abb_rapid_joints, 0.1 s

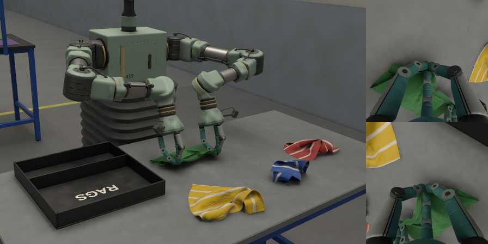R joints 89 29 -99 115 -147 97 60, 514 -96 42, 38 0 -93, -93 0 -38, 1, tips 0 -11 145, 6 1 147, -7 3 148. L joints 89 26 -100 113 -146 96 62, 518 79 40, 37 0 -93, 93 1 37, 1, tips 0 10 146, 7 -3 147, -9 -4 147. Torso joints 344. Base. Camera 1580 -873 655, -75 56 -34, 59 81 4
T_ROB_R: MoveAbsJ [88.6,29.1,-99.0,115.1,-147.5,97.3,60.0], vmax, fine, tool0;
T_ROB_R: g_MoveTo 0.6;
T_ROB_R: Set_thumb [0.0,-11.2,145.3];
T_ROB_R: Set_index [5.5,0.7,147.5];
T_ROB_R: Set_middle [-7.5,3.2,147.8];
T_ROB_L: MoveAbsJ [89.1,26.3,-99.7,112.6,-146.1,96.2,61.6], vmax, fine, tool0;
T_ROB_L: g_MoveTo 1.5;
T_ROB_L: Set_thumb [0.0,9.6,146.1];
T_ROB_L: Set_index [6.5,-2.5,147.4];
T_ROB_L: Set_middle [-8.8,-3.7,147.3];
Set_torso [344.3];
Set_base [0.0,0.0,0.0];

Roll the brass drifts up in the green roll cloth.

T_ROB_R: MoveAbsJ [87.5,28.8,-99.3,113.8,-148.1,96.3,59.9], vmax, fine, tool0;
T_ROB_R: g_MoveTo 33.2;
T_ROB_R: Set_thumb [0.0,12.1,130.6];
T_ROB_R: Set_index [-27.6,-15.7,117.3];
T_ROB_R: Set_middle [25.9,-15.3,118.4];
T_ROB_L: MoveAbsJ [87.9,25.9,-99.9,110.1,-146.4,94.6,60.6], vmax, fine, tool0;
T_ROB_L: g_MoveTo 32.6;
T_ROB_L: Set_thumb [0.0,-14.8,129.9];
T_ROB_L: Set_index [-26.6,15.3,118.0];
T_ROB_L: Set_middle [23.8,13.9,119.0];
Set_base [-0.1,0.0,0.0];
